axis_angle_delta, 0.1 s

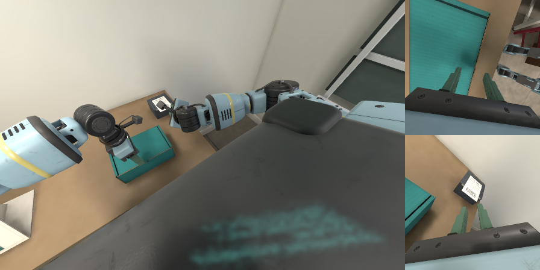R 589 -206 150, 87 -7 -49, 36 -59 72, 24. L 468 13 122, -9 -13 -99, -100 1 9, 51. Base. Camera 126 -44 587, 48 -35 -80, -59 -81 0

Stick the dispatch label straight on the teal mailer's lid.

right position: 1.6 -0.1 0.2; rotation: -0.83 -0.17 0.53 9.6
left position: 0.0 0.0 0.0
base: 0.0 0.0 0.0
